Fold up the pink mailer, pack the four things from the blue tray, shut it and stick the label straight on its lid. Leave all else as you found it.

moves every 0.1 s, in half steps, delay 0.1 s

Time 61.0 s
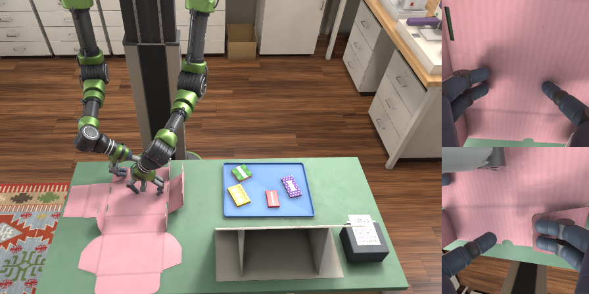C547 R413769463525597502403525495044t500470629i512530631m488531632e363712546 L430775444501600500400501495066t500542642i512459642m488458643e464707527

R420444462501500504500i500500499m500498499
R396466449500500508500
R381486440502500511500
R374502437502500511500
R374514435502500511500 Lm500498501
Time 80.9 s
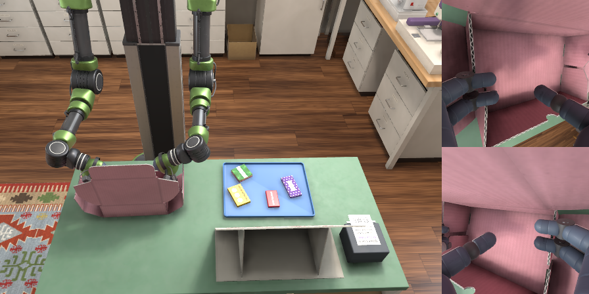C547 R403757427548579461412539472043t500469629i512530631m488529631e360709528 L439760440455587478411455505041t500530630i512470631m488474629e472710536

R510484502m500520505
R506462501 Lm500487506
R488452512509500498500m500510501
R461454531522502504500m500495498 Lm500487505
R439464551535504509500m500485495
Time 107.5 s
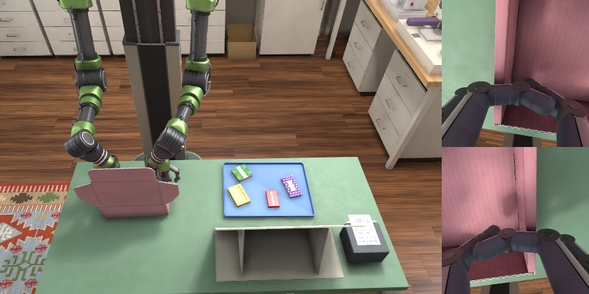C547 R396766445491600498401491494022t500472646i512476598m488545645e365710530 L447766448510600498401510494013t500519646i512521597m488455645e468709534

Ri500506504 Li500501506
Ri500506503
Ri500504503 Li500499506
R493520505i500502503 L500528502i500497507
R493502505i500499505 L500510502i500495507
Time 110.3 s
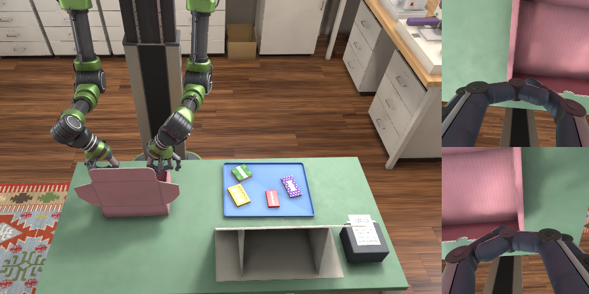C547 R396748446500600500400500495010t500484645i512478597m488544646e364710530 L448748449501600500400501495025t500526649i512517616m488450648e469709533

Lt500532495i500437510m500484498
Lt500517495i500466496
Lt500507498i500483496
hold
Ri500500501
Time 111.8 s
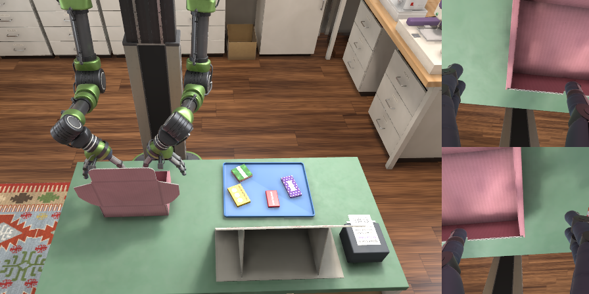C547 R396748446500600500400500495126t500426646i512572647m488573647e364710530 L448748449501600500400501495126t500576646i512426647m488426647e469709533

R423480499494500487500t500512500 L590500499500492500500m500512500
R396472498493500484500t500511499i500490499m500490499 L624500501502488500500t500490499i500510499m500511499
R386468499493500482500t500511500i500489500m500489500 L636500502500486500500t500497500i500499500m500499500
R384468498489502482500t500511500i500488500m500489500 L638502502500486498500t500491501i500506501m500506501
R387466495485506481500t500512500i500488500m500488500 L638504502500488498500t500497500i500503500m500504500
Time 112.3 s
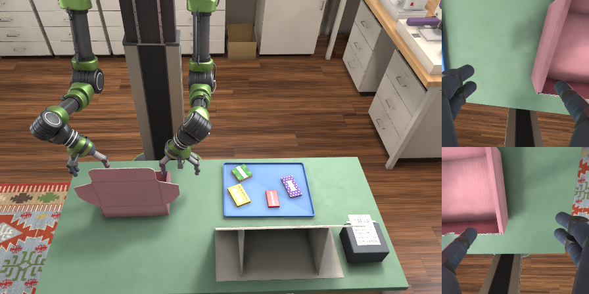C547 R382743446509600496400508495098t500442646i512557647m488557647e360710531 L467748449500600500401500489103t500561646i512439647m488441647e473710535

R397462486482510478500t500511500i500488500m500489500 L638506504500488498500t500497499i500503499m500504499
R412454471479510473500t500511500i500488500m500488500 L637508506500490498500i500502499m500502499
R429446454480506468500t500512500i500488500m500488500 L637510508500490498500t500495500i500503500m500504500
R446442441482502464500t500503500i500499500m500498500 L637510508500492498500t500499500i500502500m500501500
R466456453489500473500t500508498i500493499m500494499 L637512508502492498500
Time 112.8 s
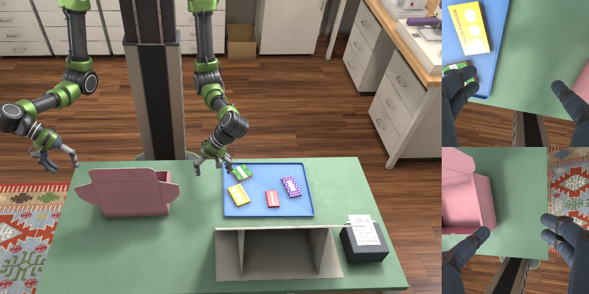C547 R363734442524596484403524498066t500458646i512540647m488541647e353709528 L494749450499600500402499481095t500556645i512443647m488445646e480709534

Rt500503500i500497500m500496500 L637512510502492498500t500502500
R493496493t500505500i500495500m500495500 L637512510499490496500m500499500
Rt500506500i500495500m500495500 L638512512497488495500
Rt500517496i500487498m500488498 L636512512497488495500
Rt500499500i500499500m500499500 L637510510497488495500
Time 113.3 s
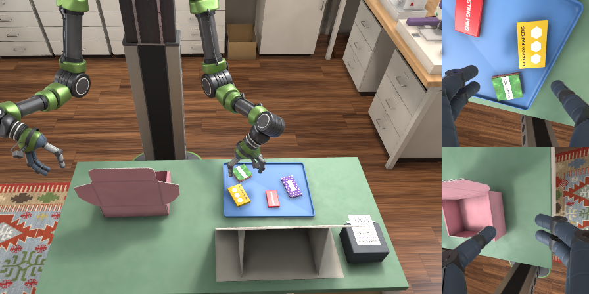C547 R358727435538590478408538496048t500467645i512532646m488533647e348707523 L527752452500600500404500474093t500556645i512445647m488446647e490707529

Rt500495501 L635510508500490498500
Ri500506501 L635510508502492498500
L640500504500494498500
L636490502499496496500
Rt500499500 L598484498497496495500
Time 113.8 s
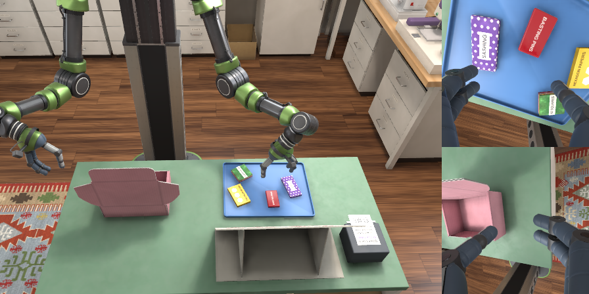C547 R358727435538590477408538496047t500468645i512531646m488531646e348707523 L557754454500600499406500467093t500556645i512445647m488446647e505699522

L549486499
hold
R494506499
hold
hold
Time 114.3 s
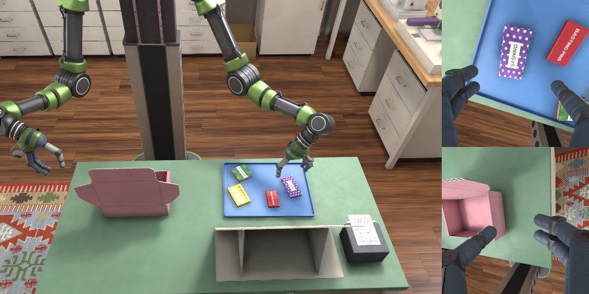C547 R358727435538590477407538496048t500467645i512532646m488532646e348707523 L568755455499600501406499465093t500556645i512445647m488446647e513695519

hold
L513472486
R498504498 L513468486
L515466487
hold
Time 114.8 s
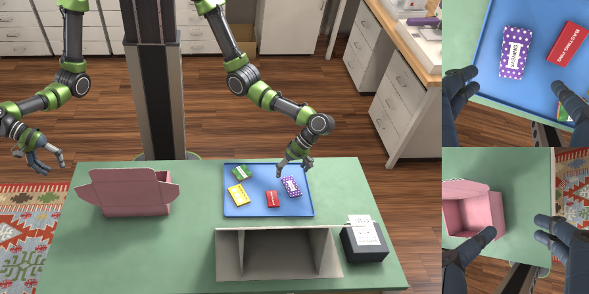C547 R358727435538590477407538496048t500467645i512532646m488532646e348707523 L569755455499600501406499465093t500556645i512445647m488446647e513694519

hold
hold
L518498481490508488500t500498500i500501500m500502500
L527522475489514486500t500490500i500510500m500510500
L532534470487516483500t500488500i500512500m500512500
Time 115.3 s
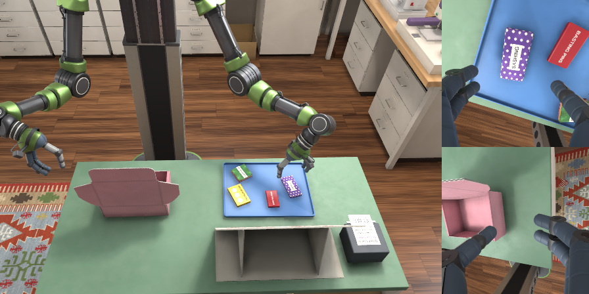C547 R358727435538590477407538496048t500467645i512532646m488532646e348707523 L570757454500600500406500467091t500555645i512445647m488447647e514694518

L535526468485512483500t500488500i500512500m500512500
L535508466t500488500i500512500m500512500
L537490464483502482500t500488500i500512500m500512500
L537468464t500489500i500512500m500511500
L537450464483500482500t500496500i500503500m500503500
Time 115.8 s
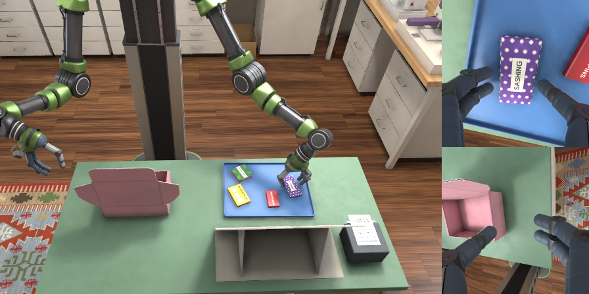C547 R359727435538590477407538496048t500467645i512532646m488532646e348707523 L571771453501600500403500474056t500537646i512463647m488464647e518689514

Lt500493499i500505499m500505499
Lm500505499
Lt500492498i500507499m500507499
L545426456t500492498i500507499m500508499
Lt500491498i500508499m500509499
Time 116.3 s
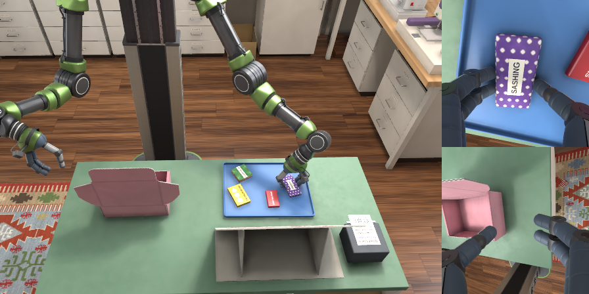C547 R358727435538590477408538496048t500467645i512532646m488532646e348707523 L570774455499600501403500474046t500531645i512468646m488468646e519689514

hold
Lt500490498i500509499
Lt500489498m500510499
hold
R498504498 L552422451t500488497i500510499m500511498
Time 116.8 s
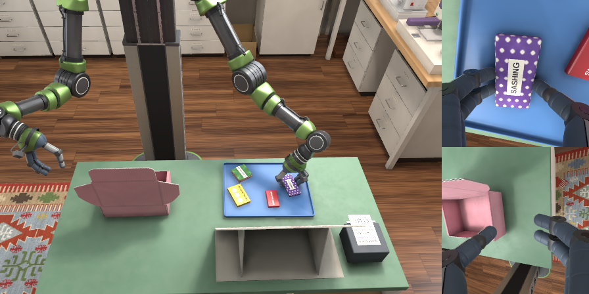C547 R358727435538590477408538496048t500467645i512532646m488532646e349707523 L569774455499600502403500475045t500530645i512468645m488468646e518689514

L548408454479498480500
L540392459481498482500
L531370463483498484500
L513360474488500490500
L479378484488498490500
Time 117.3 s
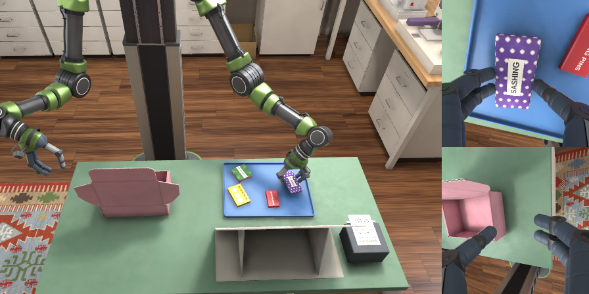C547 R359727435537590478407538496048t500467645i512532646m488532646e349707523 L570766455500600501403500474045t500530645i512468646m488468646e516692516

L449404490488494488500
L416436492488494490500
L392458491489498492500
L372476490493502497500
L363488492496504499500
